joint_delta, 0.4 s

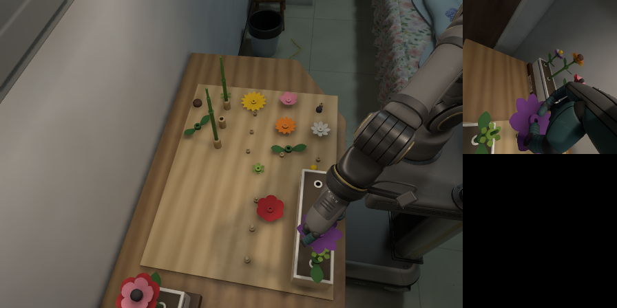R joints -24 5 32 95 -9 46 11, 335 378 295, -1 -3 -100, 67 75 -3, 7, tips 15 25 91, 15 51 92, 6 37 53. Torso joints 573. Base. Camera 411 587 878, 16 -51 -85, -98 -18 -7

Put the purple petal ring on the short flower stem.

R492504503524490475516493t500504498i501495498m500500500 B500500500
